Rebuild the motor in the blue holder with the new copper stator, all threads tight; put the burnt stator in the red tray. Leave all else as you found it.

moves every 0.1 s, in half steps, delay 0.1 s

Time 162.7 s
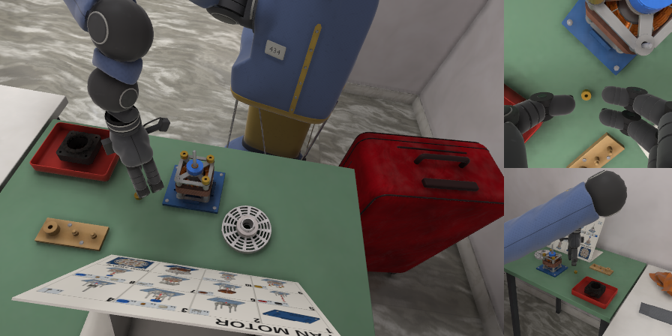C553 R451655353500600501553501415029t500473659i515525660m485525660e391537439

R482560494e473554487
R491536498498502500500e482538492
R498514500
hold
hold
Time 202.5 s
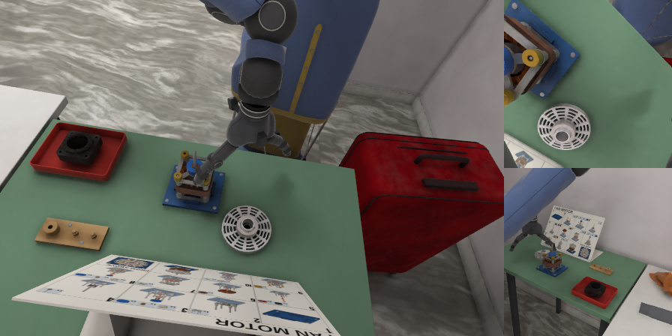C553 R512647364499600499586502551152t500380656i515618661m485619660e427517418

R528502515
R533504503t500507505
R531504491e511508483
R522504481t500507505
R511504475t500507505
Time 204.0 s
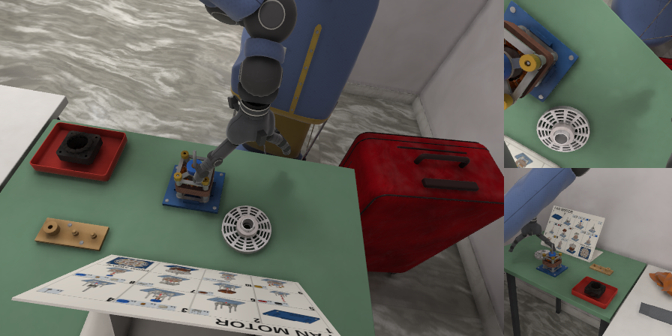C553 R512648366498600499587502550152t500379655i515618661m485619660e427516418

R531504504t500507505
R531504491
R522504481t500508506
R511504475
R497504476t500508506
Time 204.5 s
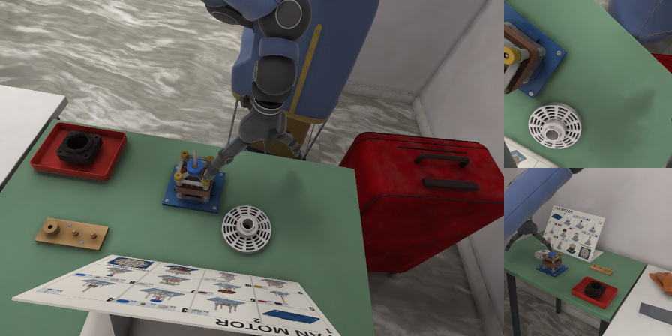C553 R518647365497600498587503548152t500380656i515618661m485619660e432516415

R486506481t500507505
R478506490
R473506500e460516513
R476504513t500502502
R483504524t500502502
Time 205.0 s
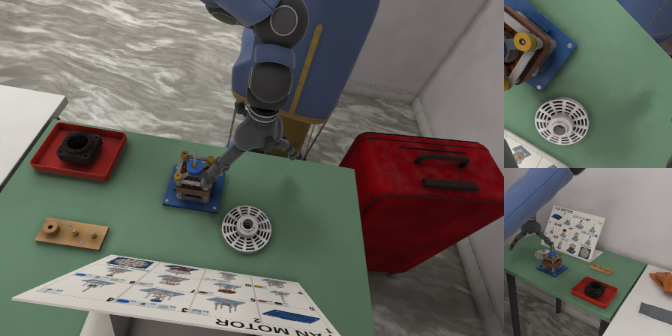C553 R514647361498600499586503551152t500384658i515618661m485619660e430516415

R494504530t500503502
R504502530
R520502524
R528502516
R531502504t500507506
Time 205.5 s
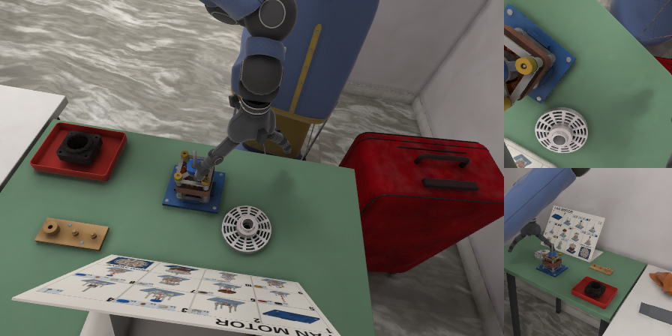C553 R513648367499600499587502549152t500379655i515618661m485619660e427517418

R531502491t500508506
R522504481t500508506e504510483
R511506475t500508506e499512486
R497506476
R486506481
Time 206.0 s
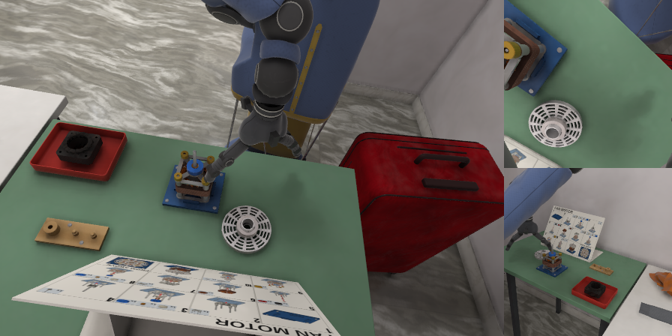C553 R518647364497600499587503548152t500381656i515618661m485619660e433515414

R477506489
R473506500
R476504513t500503502
R483504524t500503502
R494502530t500503503
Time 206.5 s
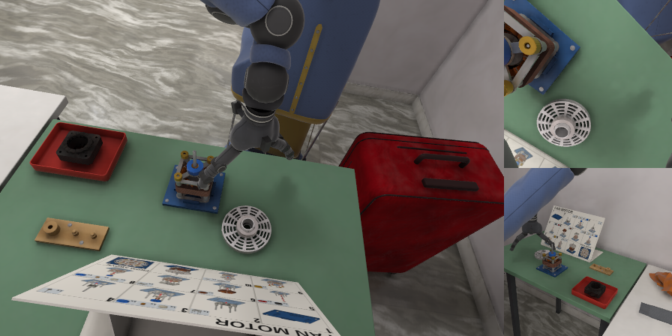C553 R513648361498600499586502551152t500383658i515618661m485619660e429517416

R507502531
R520502524e494506501
R528502516e503504493
R531502504t500507505e507508484
R531504491t500508505e506512480
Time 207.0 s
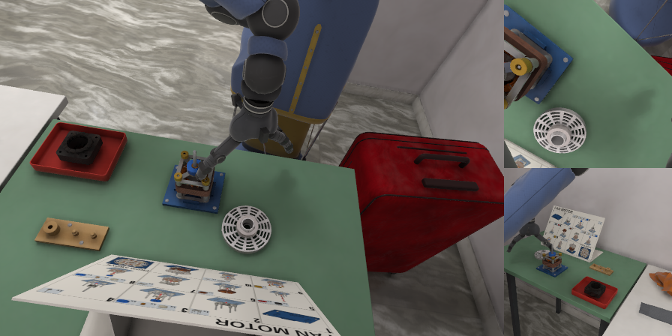C553 R514648367498600499587502549152t500379655i515618661m485619660e428516418

R522506481e502516481
R511506475t500507505e495518485
R497504476t500507505
R486506481
R477506489
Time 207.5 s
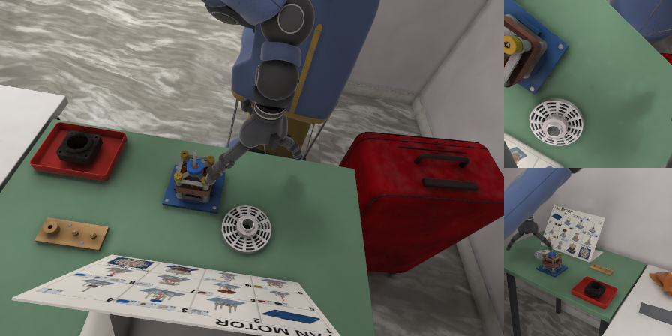C553 R518648363497600499587503549152t500382657i515618661m485619660e433516414

R475506497
R483504506t500503503
Rt500502502
hold
Rt500503503
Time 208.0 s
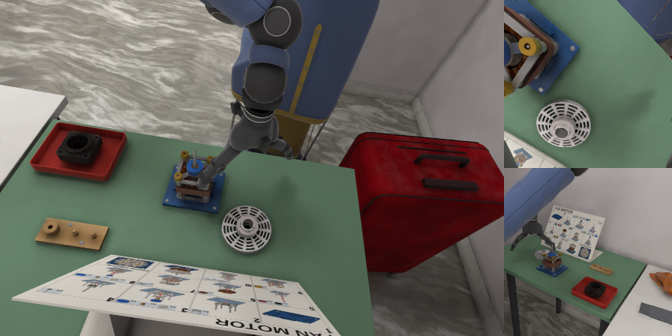C553 R513648361498600499586502551152t500382657i515618661m485619660e429517415

R501502504t500503503
R494502511
R490502521
R496502528t500504503
R507502531e483504508
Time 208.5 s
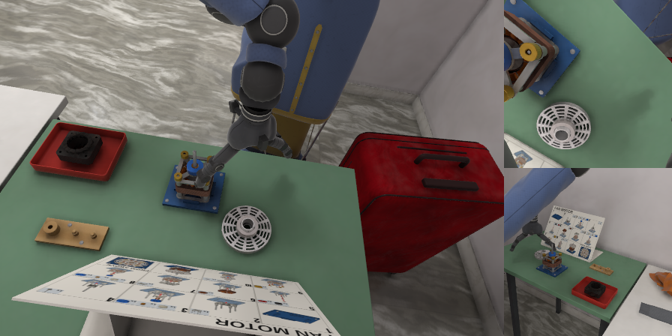C553 R512648363499600499586502551152t500380656i515618661m485619660e427517417

R520502526
R528502516t500507505
R531502504
R531504491t500508505
R521504481t500508505
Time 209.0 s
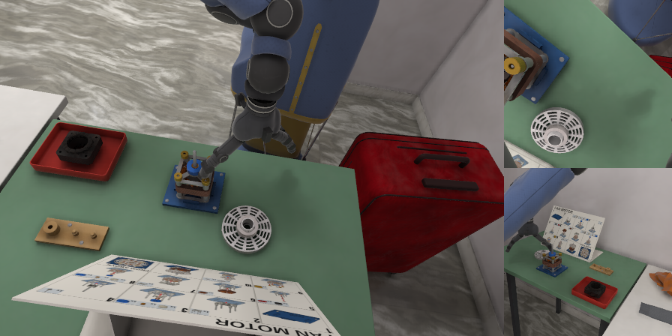C553 R516648368498600499588502548152t500379655i515618661m485619660e429516417

R509504476t500508506
R497504476
R488506480
R479506488t500504504e469518507
R475506499t500502502e460516515
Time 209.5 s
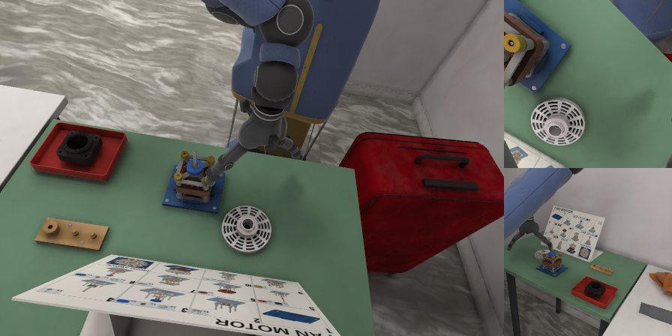C553 R517648362497600498587503549152t500384658i515618661m485619660e432516414

R476506513
R481504525t500502501
R492504530
R506502529t500504504
R519502522t500506505
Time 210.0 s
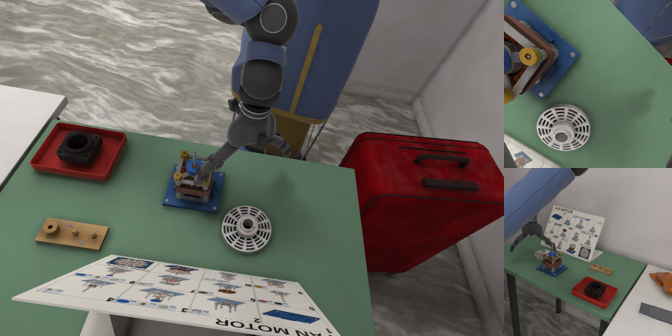C553 R512648364498600499586502551152t500379655i515618661m485619660e427517417

R526502515
R529502504t500508506
R527504494t500508506
R519504484t500508506e501512485
R510504478t500508506e497512488
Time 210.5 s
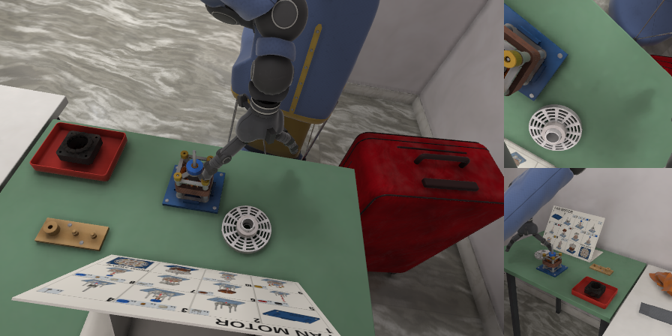C553 R517648366498600499587503549152t500379655i515618661m485619660e431516415

R499504476t500508506
R488506480
R477506489
R475506497
R482504504t500501501
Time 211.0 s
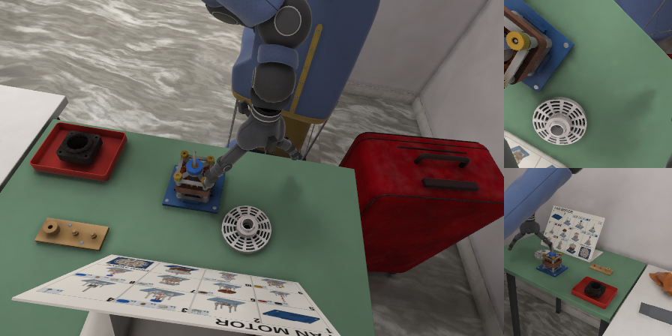C553 R516648361497600499587503550152t500385659i515618661m485619660e432516414

R491506506
Rt500500501
Rt500501501
R501500504
R501486506t500502501
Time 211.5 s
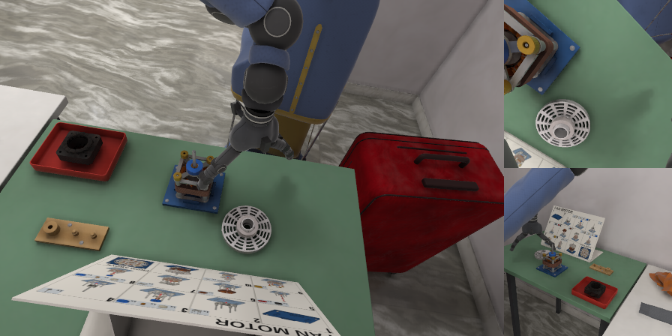C553 R514648361498600499586502551152t500382658i515618661m485619660e429517415

R502474510
R505474523t500501501
R510484539t500499499e488492519
R514492556t500498498e490490521
R514496566e486494521
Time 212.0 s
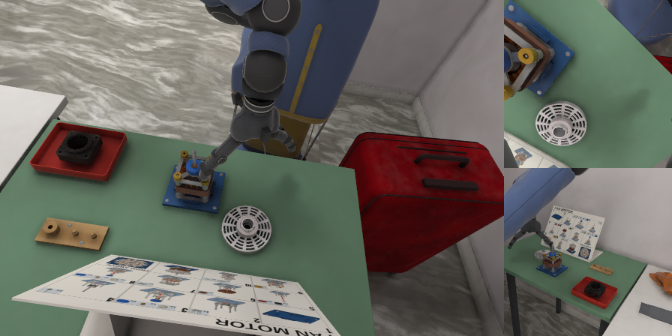C553 R514644366500600500587500550152t500383658i515618661m485619660e427515419

R495498564e473500526
R472498551
R449498529
R435498512
R437498503e451512539
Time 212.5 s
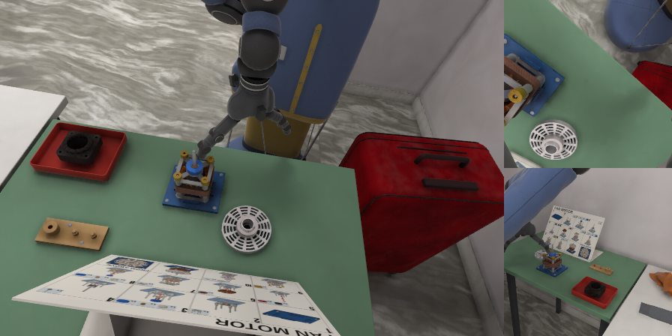C553 R510644379500600500587500549152t500381656i515618661m485619660e420515427

R449498501e464508534
R474498502
hold
hold
hold
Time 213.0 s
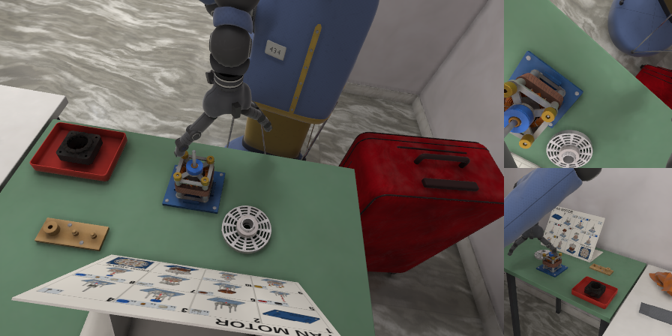C553 R499644380501600500587499549152t500381656i515618661m485619660e412517434

R500504518
R497512533
R498516527
R503516512
R514512507
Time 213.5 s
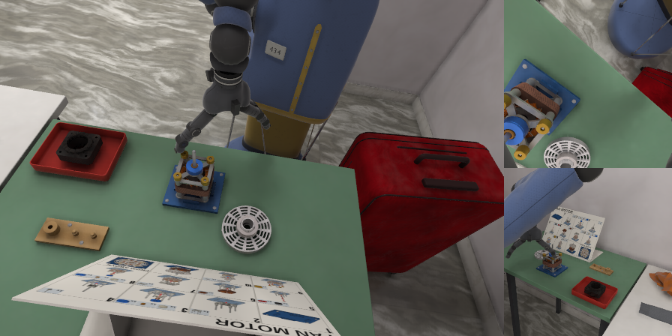C553 R498646384500600500587500549152t500381656i515618661m485619660e410518435

R522506510t500502502
R527504502t500504504
R529502492502500498500t500505505e512502481
R522502481t500506506e508504482
R511502477t500507506e499512486
